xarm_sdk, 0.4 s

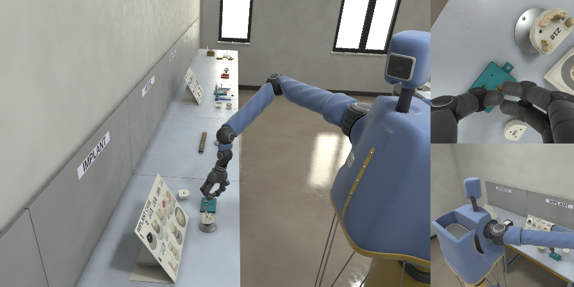R 673 -418 91, 22 0 -97, 78 60 18, 0, tips 0 -9 158, 15 8 160, -15 7 159. Base. Camera 607 1045 1139, 3 -89 -45, -100 -6 4
arm.set_servo_cartesian([673.3, -417.9, 91.0, 169.5, 7.5, 126.3])
arm.set_gripper_position(0)
arm.move_thumb(0.0, -9.3, 158.2)
arm.move_index(15.2, 8.0, 159.8)
arm.move_middle(-15.2, 7.3, 159.3)
base.move(0.0, 0.0, 0.0)

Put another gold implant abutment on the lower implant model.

arm.set_servo_cartesian([670.9, -372.1, 107.0, 168.5, 9.1, 111.5])
arm.move_thumb(0.0, -9.0, 158.2)
arm.move_index(15.2, 8.4, 159.9)
arm.move_middle(-15.2, 7.2, 159.3)
